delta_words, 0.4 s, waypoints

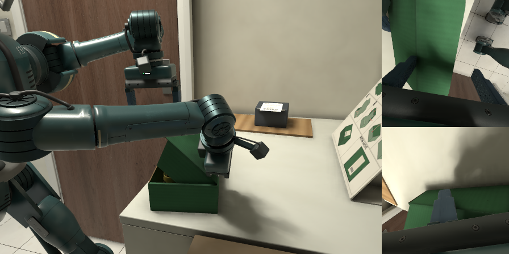R 69 320 594, 15 82 55, -21 57 -79, 0. L -92 199 654, 4 100 -1, -97 4 22, 99. Base. Camera 382, -1 33 94, 100 3 0

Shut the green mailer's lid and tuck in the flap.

R left 8 down 1 away 2 ccw 3 L right 26 down 15 near 17 tipaway 4 ccw 3 tipleft 18 open 1 B500500500
